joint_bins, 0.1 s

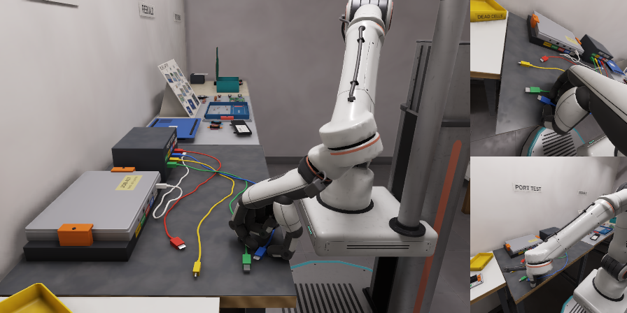R joints -69 5 119 -63 80 100, 345 367 -4, 3 5 -100, 84 -54 0, 9, tips 24 45 154, 25 89 155, 9 62 105, -14 57 93, -30 55 84. Torso joints 314. Base. Camera 403 935 417, 0 -94 -35, -100 0 0

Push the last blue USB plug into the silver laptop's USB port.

128 128 128 128 128 128 0 128 130 127 129 126 127 128 128 128 128 128 127 128 128 128 128 128 128 128
